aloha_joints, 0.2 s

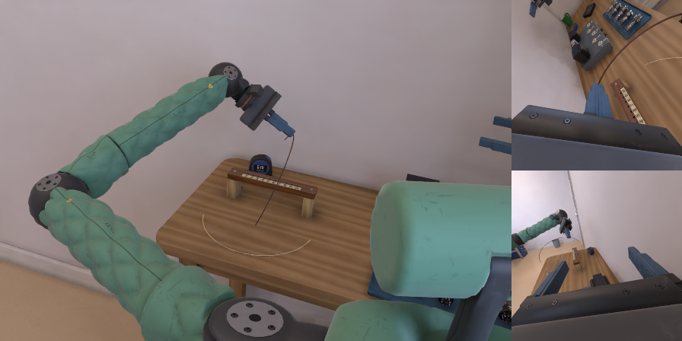R joints 71 43 -50 101 -61 39 -41, 843 -73 312, 27 96 -7, 96 -26 12, 110. L joints 82 69 -64 94 -44 75 63, 776 399 235, 10 -83 -54, -55 41 -73, 0. Torso joints 469. Camera -387 105 780, 83 27 -49, 34 -94 7
[1.426, 1.201, -1.123, 1.648, -0.776, 1.312, 1.098, 0.00, 1.232, 0.758, -0.871, 1.771, -1.058, 0.687, -0.719, 1.00, 0.469]

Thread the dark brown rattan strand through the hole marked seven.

[1.383, 1.241, -1.122, 1.689, -0.738, 1.184, 1.185, 0.00, 1.232, 0.758, -0.871, 1.770, -1.058, 0.687, -0.719, 1.00, 0.469]
